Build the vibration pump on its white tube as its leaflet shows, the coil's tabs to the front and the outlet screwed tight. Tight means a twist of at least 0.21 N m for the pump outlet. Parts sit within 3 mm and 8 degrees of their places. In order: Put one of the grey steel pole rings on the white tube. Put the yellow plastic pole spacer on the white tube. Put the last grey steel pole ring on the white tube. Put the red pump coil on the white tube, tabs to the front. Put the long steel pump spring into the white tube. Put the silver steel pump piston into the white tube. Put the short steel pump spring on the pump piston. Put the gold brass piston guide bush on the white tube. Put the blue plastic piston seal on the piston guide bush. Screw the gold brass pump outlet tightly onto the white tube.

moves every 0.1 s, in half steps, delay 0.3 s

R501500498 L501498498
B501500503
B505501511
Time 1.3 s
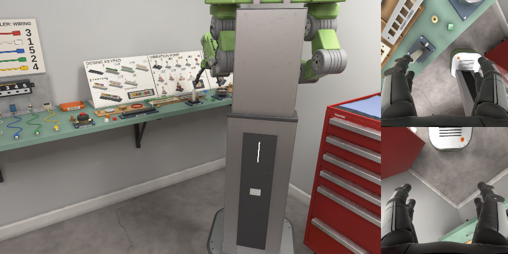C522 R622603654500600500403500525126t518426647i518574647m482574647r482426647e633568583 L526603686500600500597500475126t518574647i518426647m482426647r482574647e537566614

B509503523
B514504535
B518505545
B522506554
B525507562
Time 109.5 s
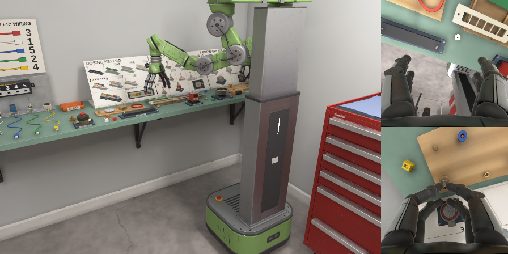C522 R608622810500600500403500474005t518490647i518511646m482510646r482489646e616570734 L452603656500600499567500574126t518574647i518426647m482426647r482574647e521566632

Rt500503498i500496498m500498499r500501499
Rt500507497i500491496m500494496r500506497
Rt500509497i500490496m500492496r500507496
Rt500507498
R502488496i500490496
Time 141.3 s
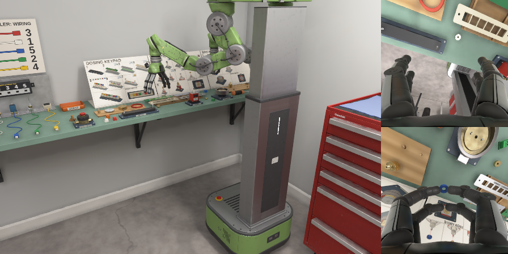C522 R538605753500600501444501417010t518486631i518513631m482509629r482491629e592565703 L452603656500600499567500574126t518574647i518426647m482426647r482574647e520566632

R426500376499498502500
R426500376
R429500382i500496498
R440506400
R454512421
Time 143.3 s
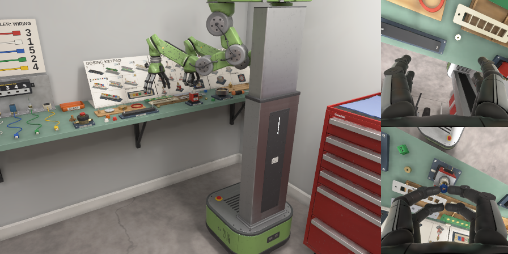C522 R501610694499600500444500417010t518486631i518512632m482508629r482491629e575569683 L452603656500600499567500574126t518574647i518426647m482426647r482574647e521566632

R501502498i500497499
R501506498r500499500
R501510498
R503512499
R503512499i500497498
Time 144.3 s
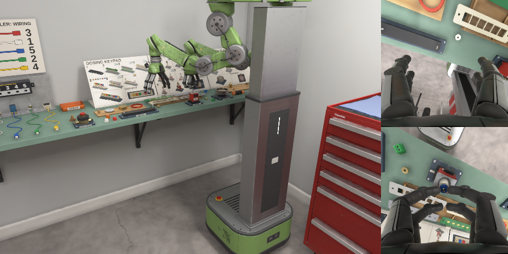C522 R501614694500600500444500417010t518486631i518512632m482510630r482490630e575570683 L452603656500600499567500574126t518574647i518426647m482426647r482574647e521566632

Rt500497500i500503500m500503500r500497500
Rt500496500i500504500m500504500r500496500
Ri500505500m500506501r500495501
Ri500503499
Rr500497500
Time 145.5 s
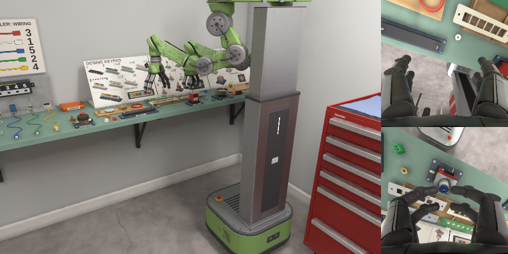C522 R501614694500600500444500417020t518482631i518518631m482518631r482482630e575571683 L452603656500600499567500574126t518574647i518426647m482426647r482574647e521566632

R540484590500452500500
R551494616500436500500
R556498628501430498500
R558498633501426498500
R558498633501426498500
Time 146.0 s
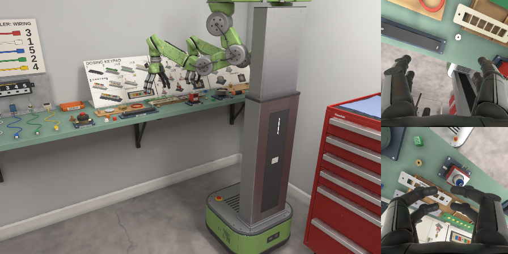C522 R505608705499600500462500407021t518481630i518518631m482518631r482482630e578567687 L452603656500600500567500574126t518574647i518426647m482426647r482574647e521566632

R559498632503426499500
R561498631502424501500
R567500629502424501500
R571502625503422499500
R577504614503422499500
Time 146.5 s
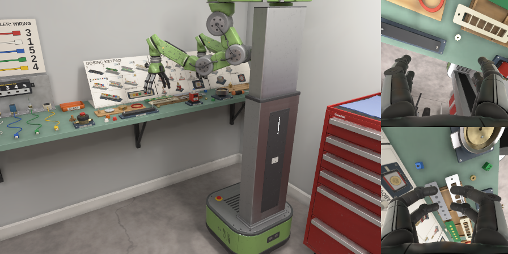C522 R520608740500600499529500404021t518481630i518518631m482518631r482481630e584562700 L452603656500600500567500574126t518574647i518426647m482426647r482574647e520566632

R583506604502422501500
R593510584502422501500
R605514563504422502500
R617520536503424499500
R620524513503430499500
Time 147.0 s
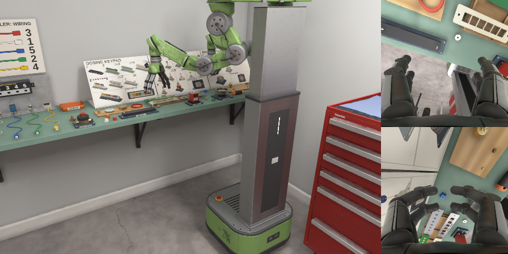C522 R541610776500600499589500455021t518481630i518518631m482518631r482481630e591555717 L452603656500600499567500574126t518574647i518426647m482426647r482574647e521566632

R601534502503444499500
R575542500501458498500
R541542499499476497500
R516534500500490500500
R505518498
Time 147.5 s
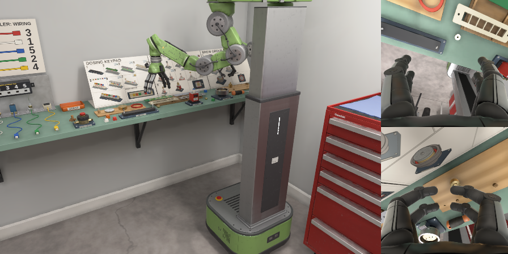C522 R568616783499600501599501511021t518481630i518518631m482518631r482481630e603557713 L452603656500600500567500574126t518574647i518426647m482426647r482574647e521566632

Re497482501
hold
hold
Re495490504
Re495490504
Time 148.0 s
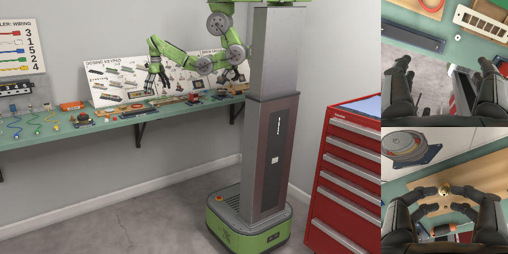C522 R574623783499600500597500522021t518481630i518518631m482518631r482481630e606559712 L452603656500600499567500574126t518574647i518426647m482426647r482574647e520566632

Re495490504
hold
hold
R501508498500500500500e498494504 Le499502502
R500516500
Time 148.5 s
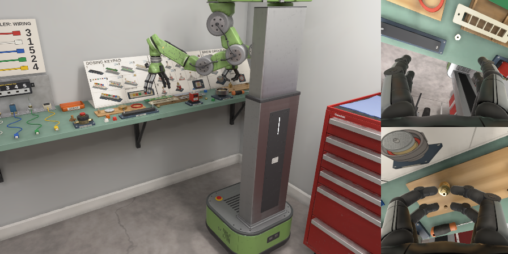C522 R574623783499600500597500522021t518481630i518518631m482518631r482481630e606559712 L452603656500600499567500574126t518574647i518426647m482426647r482574647e520566632

R500524500
R500530500
R503532499
R503530499
R501522498
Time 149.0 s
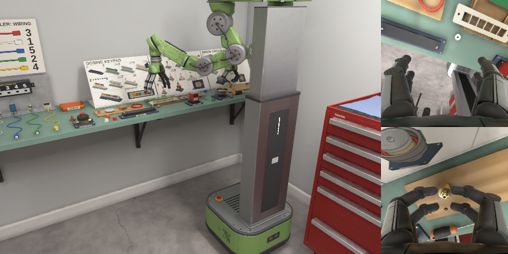C522 R573626783500600500597500522021t518481630i518518631m482518631r482481630e605559713 L452603656500600499567500574126t518574647i518426647m482426647r482574647e520567632

R501514498t500503500i500497500m500497500r500503500
Rt500505500i500495500m500495500r500505500
Ri500495500m500495500
Rt500504500i500495500m500495500r500505500
Ri500496500m500495500r500505500
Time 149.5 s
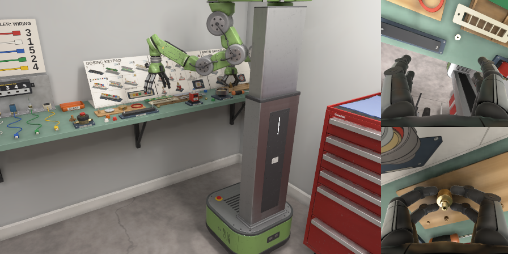C522 R573634783500600500597500522018t518483630i518517631m482517631r482483630e605562713 L452603656500600499567500574126t518574647i518426647m482426647r482574647e520567632

Rt500503500
Rt500499500i500499499m500499499r500501499
Rt500500499i500497498m500496497r500503498
R501498498i500496498r500504498
R501490498i500497498m500497498r500503498
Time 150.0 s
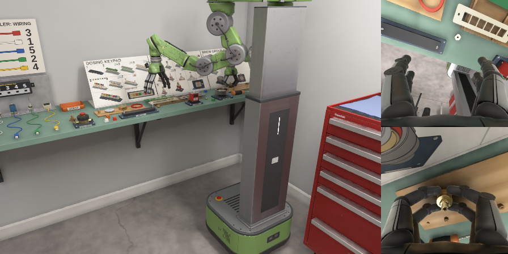C522 R573634783500600500597500522007t518488630i518511631m482512631r482488631e605562713 L452603656500600499567500574126t518574647i518426647m482426647r482574647e520567632

R501476498m500497499
R501454498m500498499
R502432496
R501408494500496500500t500501500i500498499m500498499r500503499
R500398484498490499500t500501499i500497498r500504498e499476493
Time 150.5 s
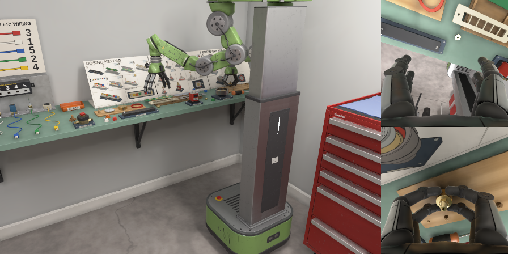C522 R573630783500600501597500522005t518488629i518509629m482509629r482489630e606560713 L452603656500600499567500574126t518574647i518426647m482426647r482574647e520567632

R496422452498468499500t500502499m500497498e504500471
R491454425498448499500e510512448
R490480417498444499500e511520447 Le499498502
R491494429498452499500
R495500450498466499500
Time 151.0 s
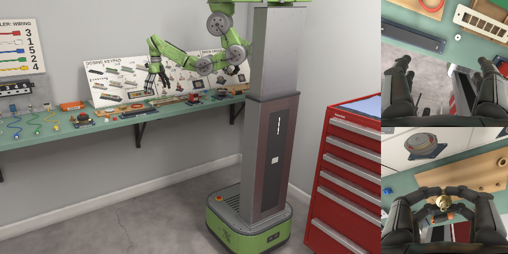C522 R573609776499600501592500538003t518489629i518508629m482509629r482490629e607557705 L452603656500600499567500574126t518574647i518426647m482426647r482574647e520567632

R498500470498478499500
R499500486
R500500496498496499500
hold
hold
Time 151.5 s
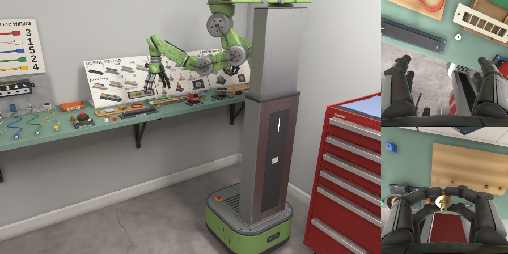C522 R571608762500600501575500566003t518489629i518508629m482509629r482490629e610560697 L452603656500600499567500574126t518574647i518426647m482426647r482574647e520567632

hold
hold
R499498497
R499500497
hold
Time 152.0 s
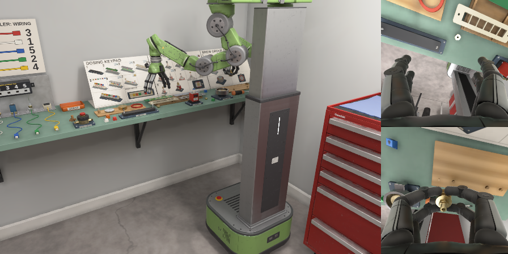C522 R571608762500600500574500567003t518489629i518508629m482509629r482490629e610560697 L452603656500600499567500574126t518574647i518426647m482426647r482574647e520567632

hold
hold
hold
B500502500
hold
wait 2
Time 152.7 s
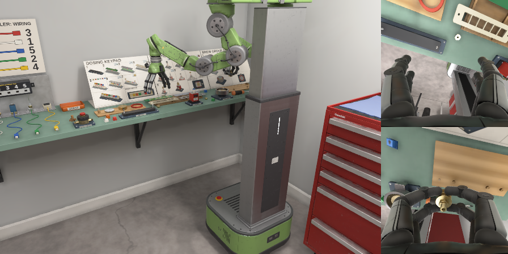C522 R571608762500600500574500567003t518489629i518508629m482509629r482490629e610560697 L452603656500600499567500574126t518574647i518426647m482426647r482574647e520567632

hold
hold
R485494490500496500500
R462490477500492500500e487510500 Le500498500
R434486458500488500500
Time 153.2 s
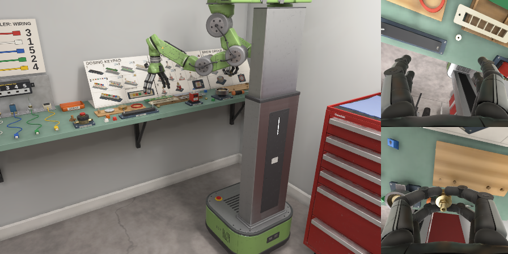C522 R570608762500600500574500567003t518489629i518508629m482509629r482490629e609560697 L452603656500600499567500574126t518574647i518426647m482426647r482574647e520567632

R415486443500486500500
R406484429500482500500
R407486420499480502500
R410490413499480502500
R415492409499482502500
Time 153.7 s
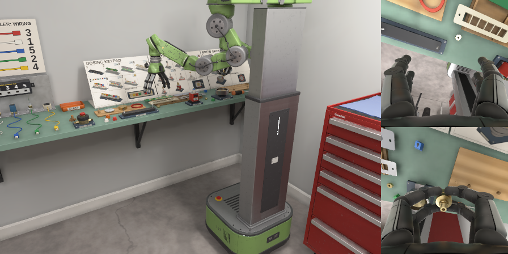C522 R554605752500600501567499574003t518489629i518508629m482509629r482490629e605561696 L452603656500600499567500574126t518574647i518426647m482426647r482574647e520566632

R419494406499482502500
R421494403499482502500
R425498398499482502500
R428498398499482502500
R430498399499482502500
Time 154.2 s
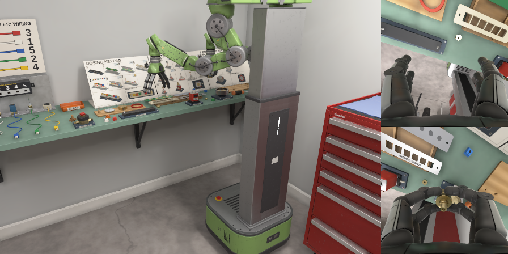C522 R528603725501600501551499586003t518489629i518508629m482509629r482490629e594560690 L452603656500600499567500574126t518574647i518426647m482426647r482574647e520566632

R431500399499482502500
R439506410499484502500
R452514429499488502500
R471520457498492504500
R488522480
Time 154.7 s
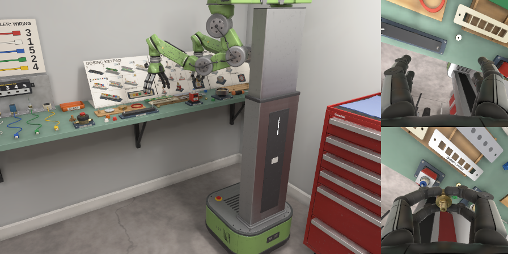C522 R510604700501600501538498593003t518489629i518508629m482509629r482490629e585559685 L452603656500600499567500574126t518574647i518426647m482426647r482574647e520566632

R499514493
hold
Re495510502
hold
hold
